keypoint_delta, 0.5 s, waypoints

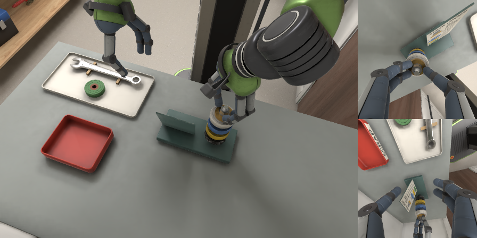R -82 413 417, 26 96 -14, 48 0 88, 66, tips 0 -42 145, 12 41 147, -12 41 147. L 123 434 302, 0 100 0, -55 0 83, 22, tips 0 20 146, 12 -19 146, -12 -19 146. Base. Camera 596, 5 85 53, 100 -5 0

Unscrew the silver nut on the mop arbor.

R500499500t500500500i500500500m500500500 L505498507512500485475498499t500489496i500508498m500508498 B500500500
